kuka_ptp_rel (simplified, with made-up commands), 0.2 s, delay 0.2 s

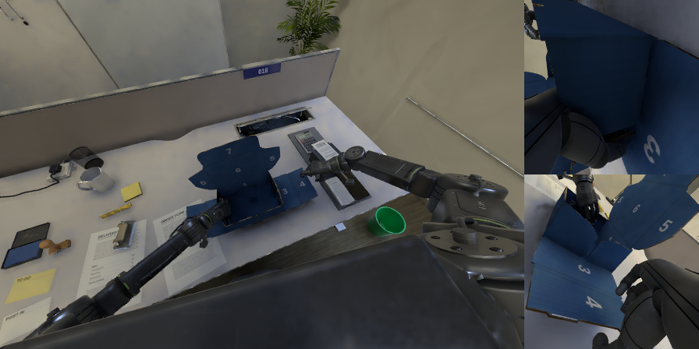R joints 34 61 -64 74 134 -48 -98, 459 -306 823, 8 24 -97, 33 91 25, 32, tips 13 9 92, 12 70 93, 6 36 63, -9 34 56, -18 32 50. L joints 12 35 -58 96 2 -22 -25, 448 80 762, 69 10 -72, -14 99 0, 0, tips 11 -30 104, 17 -40 105, 4 -43 104, -11 -43 103, -24 -41 92. Torso joints 801. Base. Camera 119 -18 1459, 54 -13 -83, -23 -97 0

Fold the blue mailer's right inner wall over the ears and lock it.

R: PTP_REL {A1 -0.91, A2 -2.84, A3 0.65, A4 -3.18, A5 1.20, A6 -1.01, A7 -2.70}
R: GRIP(26.7)
R: SET_thumb({thumb_x -1.0, thumb_y 1.0, thumb_z -2.0})
R: SET_index({index_x 0.4, index_y -0.4, index_z 0.2})
R: SET_middle({middle_x -1.0, middle_y 0.0, middle_z 0.8})
R: SET_ring({ring_x 0.0, ring_y 0.0, ring_z -1.0})
R: SET_little({little_x -0.3, little_y 1.1, little_z 0.1})
